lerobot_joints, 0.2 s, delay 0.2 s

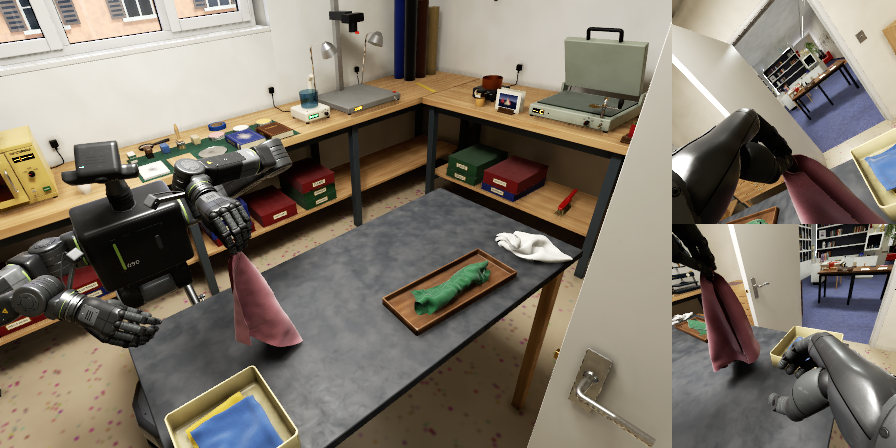R joints 106 56 -76 118 83 -44 72, 503 -62 187, 0 72 -69, 97 17 17, 36, tips 15 21 124, 21 72 126, 4 72 126, -13 73 122, -27 75 109. L joints 139 37 -93 104 57 -80 73, 585 137 333, 57 6 -82, -82 -6 -57, 0, tips 13 -43 123, 17 -55 125, 3 -53 124, -12 -50 121, -28 -51 109. Torso joints 177. Base. Camera 1297 -55 823, -71 46 -54, 58 81 -8
{"right_j1.pos": 106.0, "right_j2.pos": 55.7, "right_j3.pos": -76.4, "right_j4.pos": 117.6, "right_j5.pos": 83.1, "right_j6.pos": -43.8, "right_j7.pos": 72.0, "right_grip.pos": 38, "right_thumb_x.pos": 14.7, "right_thumb_y.pos": 21.3, "right_thumb_z.pos": 124.2, "right_index_x.pos": 20.9, "right_index_y.pos": 72.2, "right_index_z.pos": 125.5, "right_middle_x.pos": 3.8, "right_middle_y.pos": 72.5, "right_middle_z.pos": 125.8, "right_ring_x.pos": -12.6, "right_ring_y.pos": 72.7, "right_ring_z.pos": 121.5, "right_little_x.pos": -27.3, "right_little_y.pos": 74.7, "right_little_z.pos": 109.3, "left_j1.pos": 139.5, "left_j2.pos": 37.2, "left_j3.pos": -93.3, "left_j4.pos": 104.4, "left_j5.pos": 57.0, "left_j6.pos": -79.7, "left_j7.pos": 73.3, "left_grip.pos": 0, "left_thumb_x.pos": 13.0, "left_thumb_y.pos": -42.7, "left_thumb_z.pos": 122.9, "left_index_x.pos": 17.0, "left_index_y.pos": -55.0, "left_index_z.pos": 125.1, "left_middle_x.pos": 3.4, "left_middle_y.pos": -53.1, "left_middle_z.pos": 124.3, "left_ring_x.pos": -12.5, "left_ring_y.pos": -49.5, "left_ring_z.pos": 121.1, "left_little_x.pos": -28.0, "left_little_y.pos": -51.2, "left_little_z.pos": 108.7, "t1.pos": 177.2, "forward.pos": 0.0, "left.pos": 0.0, "turn_left.pos": 0.0}

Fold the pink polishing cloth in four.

{"right_j1.pos": 105.9, "right_j2.pos": 55.7, "right_j3.pos": -76.4, "right_j4.pos": 117.6, "right_j5.pos": 83.1, "right_j6.pos": -43.8, "right_j7.pos": 72.0, "right_grip.pos": 38, "right_thumb_x.pos": 14.8, "right_thumb_y.pos": 21.1, "right_thumb_z.pos": 124.2, "right_index_x.pos": 20.9, "right_index_y.pos": 72.3, "right_index_z.pos": 125.5, "right_middle_x.pos": 3.8, "right_middle_y.pos": 72.5, "right_middle_z.pos": 125.7, "right_ring_x.pos": -12.6, "right_ring_y.pos": 72.8, "right_ring_z.pos": 121.5, "right_little_x.pos": -27.3, "right_little_y.pos": 74.8, "right_little_z.pos": 109.3, "left_j1.pos": 143.9, "left_j2.pos": 34.6, "left_j3.pos": -89.1, "left_j4.pos": 107.4, "left_j5.pos": 56.8, "left_j6.pos": -83.2, "left_j7.pos": 75.3, "left_grip.pos": 0, "left_thumb_x.pos": 19.5, "left_thumb_y.pos": -71.6, "left_thumb_z.pos": 106.7, "left_index_x.pos": 19.9, "left_index_y.pos": -36.5, "left_index_z.pos": 117.1, "left_middle_x.pos": 4.3, "left_middle_y.pos": -46.2, "left_middle_z.pos": 120.7, "left_ring_x.pos": -12.5, "left_ring_y.pos": -50.1, "left_ring_z.pos": 121.1, "left_little_x.pos": -28.0, "left_little_y.pos": -51.2, "left_little_z.pos": 108.8, "t1.pos": 177.4, "forward.pos": 0.1, "left.pos": 0.2, "turn_left.pos": 0.0}
